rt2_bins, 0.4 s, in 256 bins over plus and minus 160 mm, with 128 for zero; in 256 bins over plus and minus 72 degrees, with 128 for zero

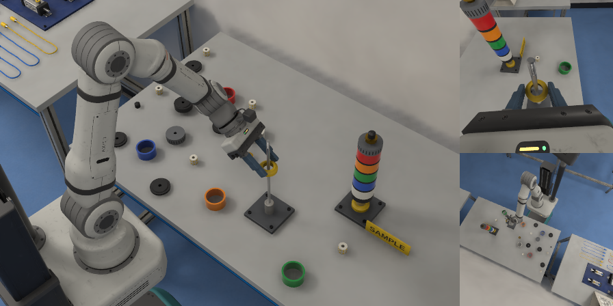R 466 -157 967, 19 -69 -70, -96 -27 1, 47. Base. Camera -240 -897 2194, 41 51 -75, 74 -67 -6

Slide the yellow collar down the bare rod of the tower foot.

0 128 129 62 128 128 128 174 128 128 128
